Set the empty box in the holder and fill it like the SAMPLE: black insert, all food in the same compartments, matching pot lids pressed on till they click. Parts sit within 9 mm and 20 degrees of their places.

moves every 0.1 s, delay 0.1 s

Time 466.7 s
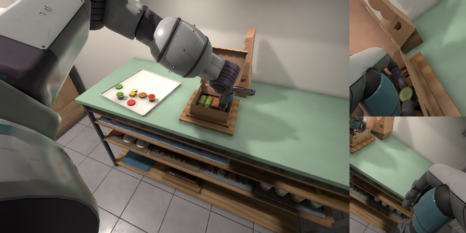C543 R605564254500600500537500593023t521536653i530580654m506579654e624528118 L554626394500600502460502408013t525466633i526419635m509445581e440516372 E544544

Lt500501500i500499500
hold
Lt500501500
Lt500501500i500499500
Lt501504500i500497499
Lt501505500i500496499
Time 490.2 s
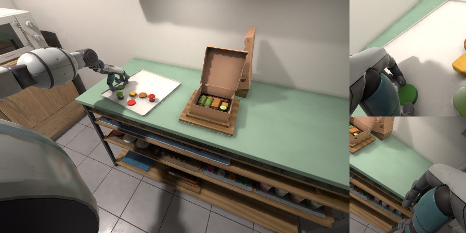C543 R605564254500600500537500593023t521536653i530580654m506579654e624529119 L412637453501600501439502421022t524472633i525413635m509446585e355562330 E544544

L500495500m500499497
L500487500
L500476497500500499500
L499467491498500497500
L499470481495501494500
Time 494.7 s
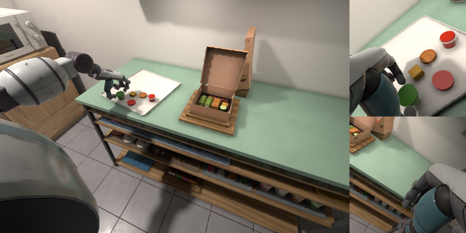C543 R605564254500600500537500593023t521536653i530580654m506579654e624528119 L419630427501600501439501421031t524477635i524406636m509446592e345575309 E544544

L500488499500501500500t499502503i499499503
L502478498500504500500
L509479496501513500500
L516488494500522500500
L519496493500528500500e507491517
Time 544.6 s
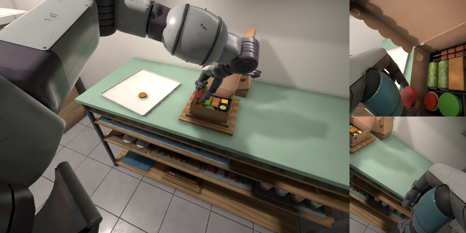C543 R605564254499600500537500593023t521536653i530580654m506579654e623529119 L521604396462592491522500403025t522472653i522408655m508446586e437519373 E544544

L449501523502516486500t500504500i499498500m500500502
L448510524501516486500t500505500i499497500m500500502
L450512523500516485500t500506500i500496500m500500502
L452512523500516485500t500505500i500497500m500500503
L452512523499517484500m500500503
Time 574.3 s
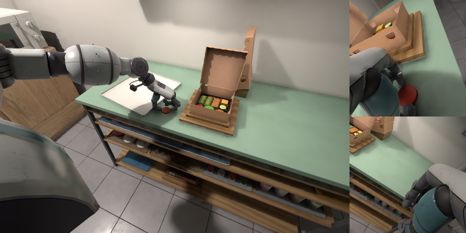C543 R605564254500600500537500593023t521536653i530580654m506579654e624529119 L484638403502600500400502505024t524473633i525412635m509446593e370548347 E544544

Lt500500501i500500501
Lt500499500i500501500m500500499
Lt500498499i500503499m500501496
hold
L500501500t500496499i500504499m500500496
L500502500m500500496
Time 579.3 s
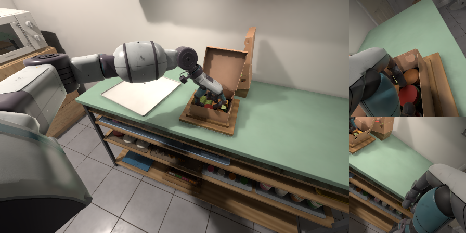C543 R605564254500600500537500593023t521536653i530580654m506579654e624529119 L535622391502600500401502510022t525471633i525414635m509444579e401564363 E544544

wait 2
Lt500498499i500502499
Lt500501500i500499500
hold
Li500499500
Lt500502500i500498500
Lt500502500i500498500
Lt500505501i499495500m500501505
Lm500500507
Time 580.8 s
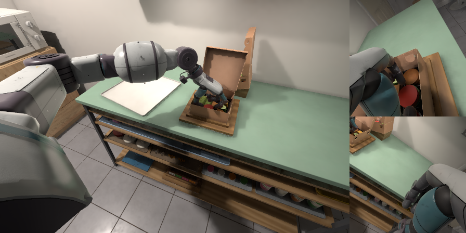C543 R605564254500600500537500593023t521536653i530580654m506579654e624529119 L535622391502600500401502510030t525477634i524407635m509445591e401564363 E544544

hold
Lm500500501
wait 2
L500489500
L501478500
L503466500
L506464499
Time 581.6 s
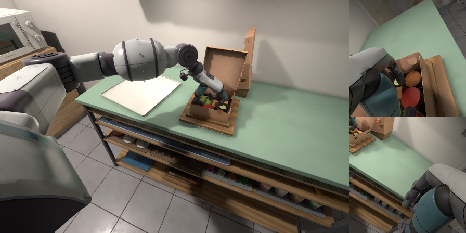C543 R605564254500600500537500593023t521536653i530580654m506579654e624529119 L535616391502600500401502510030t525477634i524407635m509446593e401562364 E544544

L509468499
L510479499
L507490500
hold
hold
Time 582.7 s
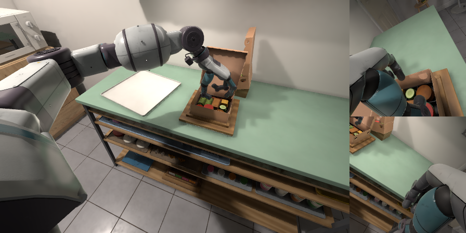C543 R605564254500600500537500593023t521536653i530580654m506579654e624529119 L539605391502600500401502510030t571447635i525365643m506429638e405561365 E544544

Lt492437460i511471481m501411480
Lt484464476
Lt490488492i502502502m500493494
Lt497508507i493528524m499525516
Lt492527517i488567537m499583519
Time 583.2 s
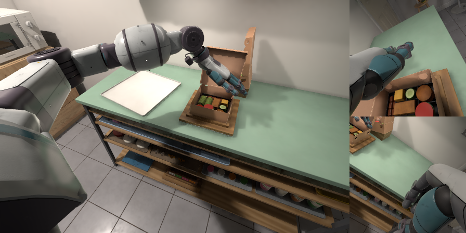C543 R605564254500600500537500593023t521536653i530580654m506579654e624529119 L539605391502600500401502510032t577375592i536327624m506319634e405561365 E544544

Lt479544515i491600527m501617479
Lt463553502i496580509m503591444
Lt466543493m502540446
Lt477527494i501513497
Lt490509496i501504499m501501492
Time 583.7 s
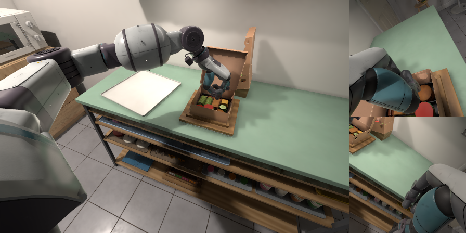C543 R605564254500600500537500593023t521536653i530580654m506579654e624529119 L539605391502600500401502510000t539438605i524432656m508445597e405561365 E544544

Lt495504496i501506499
L500501500500502500500t497502497i501506499m500500499
L501502499500506500500i501505499
L502504498500511500500i500502499e509501503
L503506497500516501500i500501499
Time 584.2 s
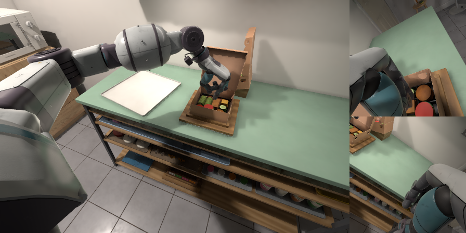C543 R605564254500600500537500593023t521536653i530580654m506579654e624529119 L539605391502600499401502516000t530445600i526439654m509446593e406561366 E544544

L504508497500519501500i500502500
L504509496500520501500i500502500
L503509497501519501500i500503499
L503509497501518501500i500501500
L503513498500514501500i500501500
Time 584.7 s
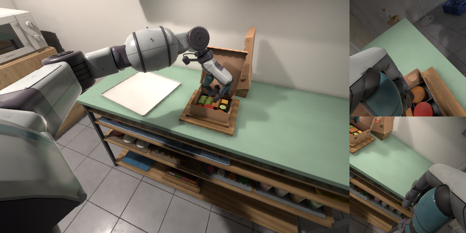C543 R605564254500600500537500593023t521536653i530580654m506579654e624529119 L540609389501600500411500546000t530445600i526443653m508446593e415565368 E544544

L502519499500508501500
L500519500500503500500i500499500e503504500
L498513501500501500500
L497505501i500499500
L496502501i500501500
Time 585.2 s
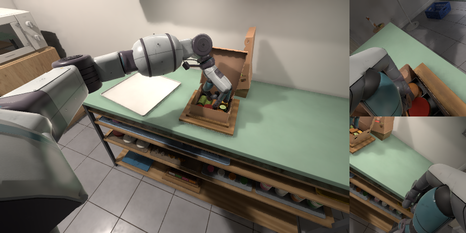C543 R605564254500600500537500593023t521536653i530580654m506579654e624529119 L541617389500600500417500556000t530445600i526440653m508446593e417567368 E544544

L495500502i500502500
L494500503
L495500503i500499500
L495500502i500499500
L495500502
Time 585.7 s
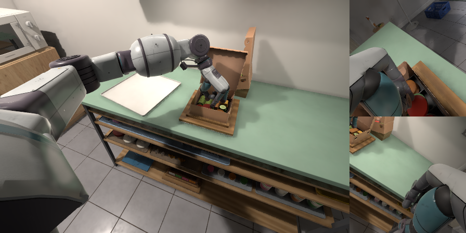C543 R605564254500600500537500593023t521536653i530580654m506579654e624529119 L538617390500600500417500556000t530445600i526441653m508446593e415567367 E544544

L494500502i500501500
L494500502i500502500
L495500502i500501500
L496500502
Li500499500
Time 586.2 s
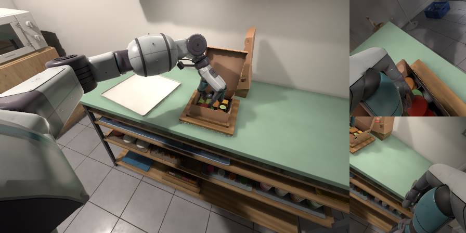C543 R605564254500600500537500593023t521536653i530580654m506579654e624529119 L536617391500600500417500556000t530445600i526440654m508446593e413566367 E544544

Li500501500
hold
hold
hold
L498500501
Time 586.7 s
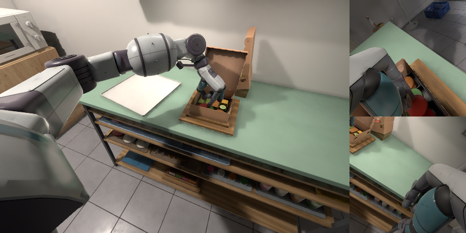C543 R605564254500600500537500593023t521536653i530580654m506579654e624529119 L535617391500600500417500556000t530445600i526440654m508446593e413566367 E544544

L496500501
L495500502
L495500502
L495500502
L495500502
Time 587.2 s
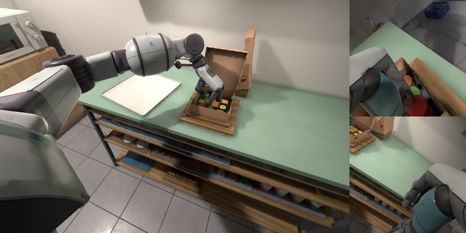C543 R605564254500600500537500593023t521536653i530580654m506579654e624529119 L533617392500600500417500556000t530445600i526440654m508446593e411566366 E544544

L495500502i500501500
L496500502
L497500501i500501500
hold
hold
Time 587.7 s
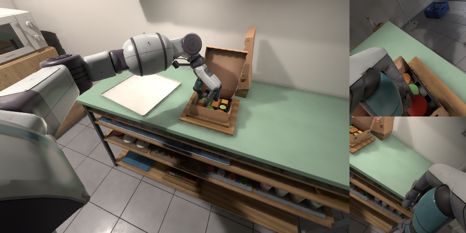C543 R605564254500600500537500593023t521536653i530580654m506579654e624529119 L531617393500600500417500556000t530445600i526440654m508446593e410566366 E544544

hold
L499501501
L497501502
L496500502
L496500502
L497500501
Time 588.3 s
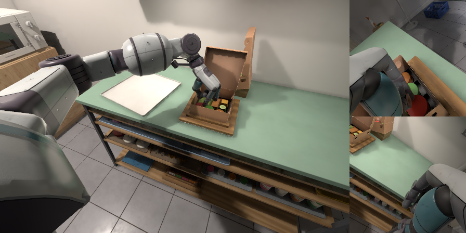C543 R605564254500600500537500593023t521536653i530580654m506579654e624529119 L530617393500600500417500556000t530445600i526441654m508446593e409566366 E544544

L497500501
L498500501
hold
hold
hold
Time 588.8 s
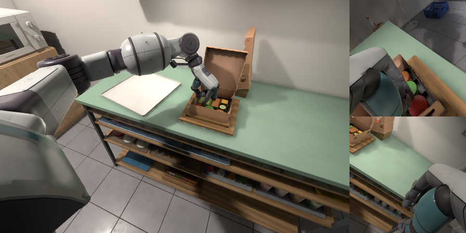C543 R605564254500600500537500593023t521536653i530580654m506579654e624529119 L529617394500600500417500556000t530445600i526441654m508446593e409566366 E544544

L493500503
L487501505
L487503505
L492504503
L497503502
hold
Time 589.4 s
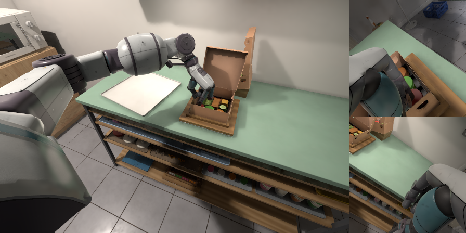C543 R605564254500600500537500593023t521536653i530580654m506579654e624529119 L525618395500600500417500556000t530445600i526441654m508446593e406565365 E544544

hold
hold
hold
L500502500
L500505500
L500507500
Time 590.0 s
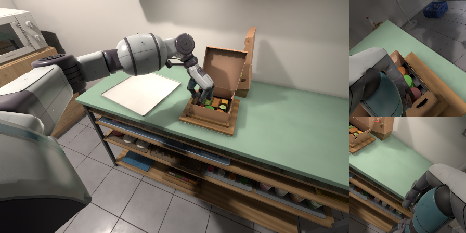C543 R605564254500600500537500593023t521536653i530580654m506579654e624529119 L524619396500600500417500556000t530445600i526441653m508446593e406565365 E544544

L500508500
L500509500
Li500499500
L499509501
L499510501i500499500
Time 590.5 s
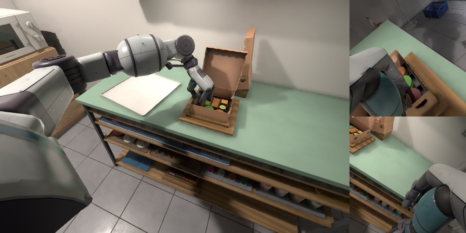C543 R605564254500600500537500593023t521536653i530580654m506579654e624529119 L525619396500600500417500556000t530445600i526443652m508446593e406566365 E544544

Li500499501
Li499497501
Li499498501
hold
Li499497501
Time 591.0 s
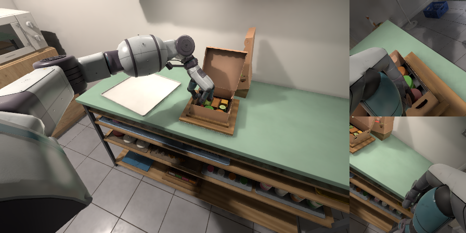C543 R605564254500600500537500593023t521536653i530580654m506579654e624529119 L525619396500600500417500556000t530445600i526444652m508446593e406566365 E544544

L498509501i499495502
L498507501i499494502
L498504501i499493502
L499496501
L501485501500499500500
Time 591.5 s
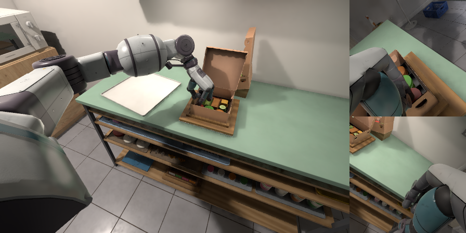C543 R605564254500600500537500593023t521536653i530580654m506579654e624529119 L524619396500600500417500556000t530445600i526439654m508446593e406566365 E544544

L509470502500495500500i500498501
L516460503500489500500i500502500
L522464505500486500500i500503499
L522474506500485500500i500503499e510491505
L519484506500488500500
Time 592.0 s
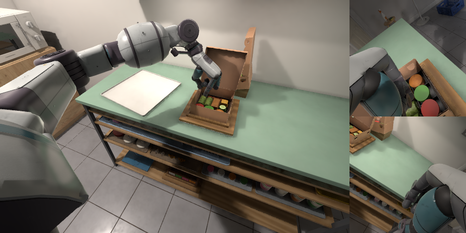C543 R605564254500600500537500593023t521536653i530580654m506579654e624529119 L532603398500600500408500540000t530445600i526440654m508446593e409562367 E544544

L513489504500491500500
L506495502
L502497500
hold
hold
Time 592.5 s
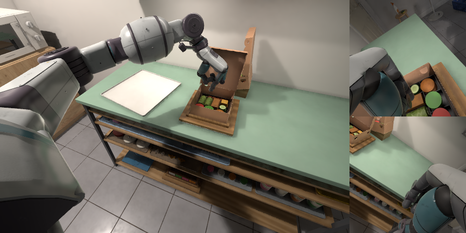C543 R605564254500600500537500593023t521536653i530580654m506579654e624529119 L536600399500600500405500533000t530445600i526440654m508446593e411561367 E544544

hold
L495495491
L489488480
L481480468
L477475461
L477473459500500500500e468482490
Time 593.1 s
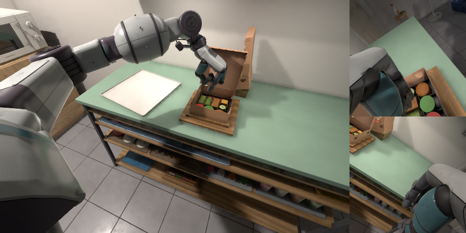C543 R605564254500600500537500593023t521536653i530580654m506579654e624529118 L531595390500600500405500533000t530445600i526440654m508446593e402558364 E544544

L479476462
L484482471
L489488480
L495494490
hold
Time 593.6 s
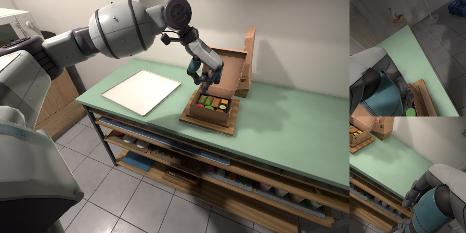C543 R605564254500600500537500593023t521536653i530580654m506579654e624529119 L523585374500600501405500533000t530445600i526440654m508446593e392552361 E544544

L500500500
hold
hold
Lt500499503i500497501m500500501
Lt499501520i498480505m499499514
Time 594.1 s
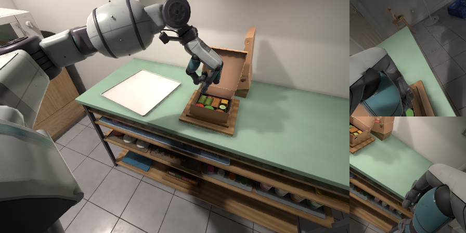C543 R605564254500600500537500593023t521536653i530580654m506579654e624529119 L522585374500600500405500533000t530445600i526439654m508446593e392552361 E544544

Lt496521546i499461505m498488538
Lt493556549i503443500m498453555
Lt494562529m498429543
Lt496545505i505469494m499440519
Lt499520497m500472501
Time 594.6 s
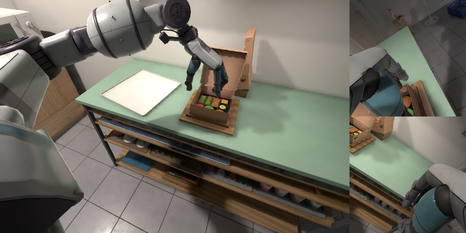C543 R605564254500600500537500593023t521536653i530580654m506579654e624529119 L522585374500600500405500533106t522506654i528379656m506380655e392552361 E544544

Lt499508498m500490499
hold
hold
hold
hold
